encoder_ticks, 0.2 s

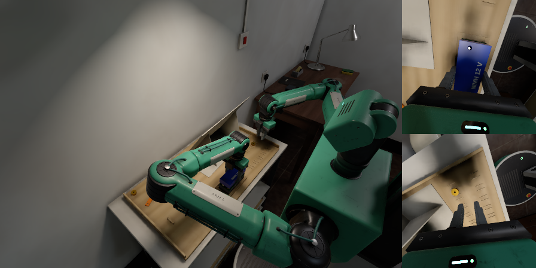R joints 102 71 -98 132 -85 89 -10, 418 -306 125, 1 0 -100, -95 31 0, 24. L joints 102 16 -102 119 95 -78 7, 411 -15 91, 1 1 -100, -100 6 -1, 57. Torso joints 526. Camera 137 567 882, 47 -59 -65, -79 -62 -1
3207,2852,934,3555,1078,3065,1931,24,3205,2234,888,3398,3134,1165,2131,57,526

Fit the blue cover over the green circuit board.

3207,2852,934,3555,1078,3065,1930,24,3201,2232,885,3397,3128,1167,2131,51,526
